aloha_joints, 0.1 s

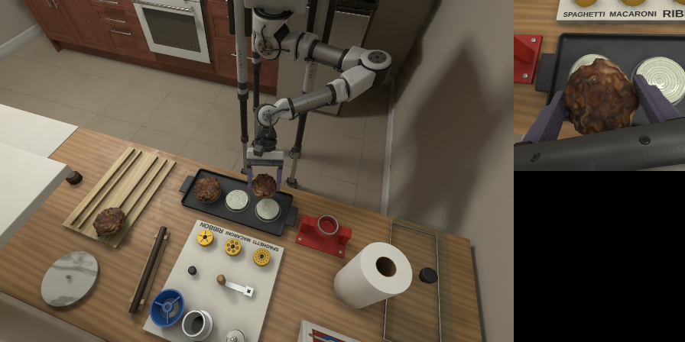R joints -76 93 99 135 133 71 -81, 715 78 79, 63 12 -77, 19 -98 0, 78. Torso joints 630. Base. Camera 1132 154 786, -55 -13 -83, -23 97 0
[-1.318, 1.631, 1.723, 2.355, 2.330, 1.236, -1.407, 0.71, 0.630, 0.000, 0.000, 0.000]

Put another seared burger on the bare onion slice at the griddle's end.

[-1.357, 1.632, 1.727, 2.358, 2.328, 1.218, -1.384, 0.70, 0.631, 0.000, 0.000, 0.000]
